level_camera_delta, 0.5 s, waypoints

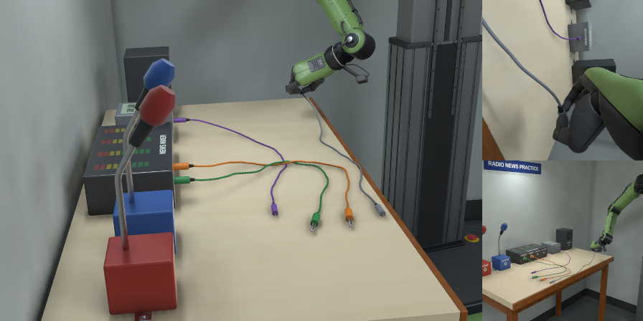R 141 490 1679, -25 70 67, -94 -1 -34, 1, tips 18 34 106, 18 57 108, 7 44 64, -10 41 57. Base. Camera 1361, -1 38 93, 100 3 0

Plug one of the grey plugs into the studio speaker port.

R416447427530442498499t501516490i503485490m500501499r500501499 B500500500
